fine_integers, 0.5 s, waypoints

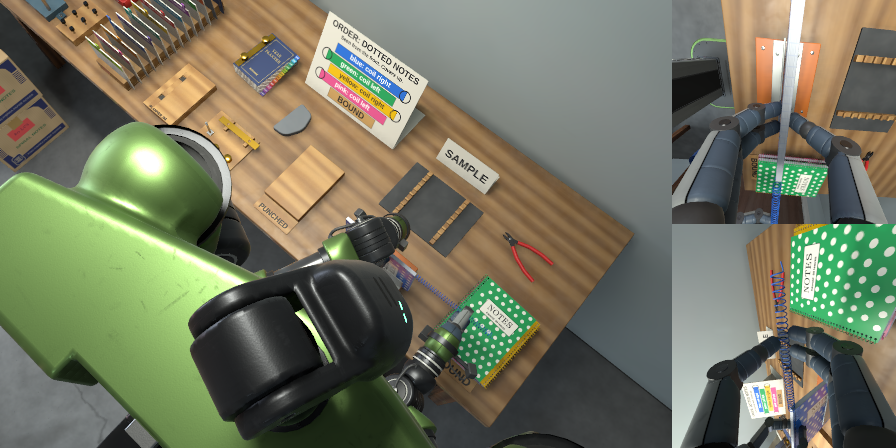R 370 -102 173, 81 -1 -58, -58 -3 -81, 8, tips 0 -12 145, 12 13 146, -12 13 146. L 379 114 151, 0 0 -100, 100 -2 0, 4, tips 0 12 145, 12 -10 146, -12 -10 146. Base. Camera 33 -53 1336, 26 23 -94, 65 -76 -1
37033,-10214,17298,-16802,16391,-8719,820,0,-1244,14516,1152,1283,14580,-1151,1290,14605,37925,11437,15123,-22460,-21949,41,433,0,1159,14450,1152,-991,14615,-1151,-978,14596,0,0,0

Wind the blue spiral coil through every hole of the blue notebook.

37144,-9894,17321,-16937,16282,-8790,0,0,-668,14283,1151,755,14374,-1152,708,14406,37923,11446,15130,-22456,-22005,41,50,0,641,14239,1151,-561,14392,-1151,-550,14410,24,-12,-1
